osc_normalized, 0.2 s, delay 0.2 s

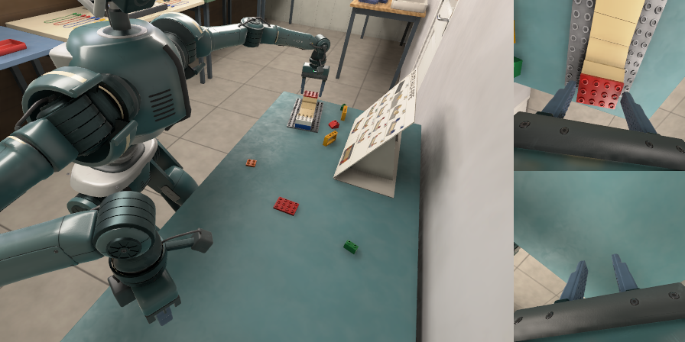R 270 -421 151, 0 0 -100, 77 -64 0, 39. L 463 640 60, 0 0 -100, -100 5 0, 71. Base. Camera 445 -595 632, -12 74 -66, 98 21 5

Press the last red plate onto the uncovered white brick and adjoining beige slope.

[0.000, 0.000, 0.000, 0.000, 0.000, 0.000, 0.29, -0.007, -0.271, 0.045, 0.001, -0.001, -0.018, -0.49, 0.000, 0.000, 0.000]
